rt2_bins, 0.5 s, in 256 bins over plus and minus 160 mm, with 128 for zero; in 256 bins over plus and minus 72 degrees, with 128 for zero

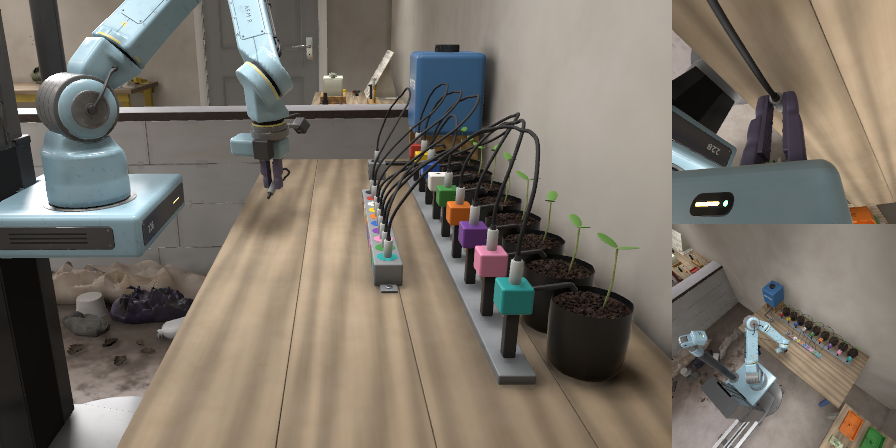R 412 6 83, 5 14 -99, 93 -37 0, 11. Base. Camera 529 -1087 359, 0 95 -31, 100 0 -1

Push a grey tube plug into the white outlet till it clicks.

0 167 126 138 164 112 89 253 128 128 128
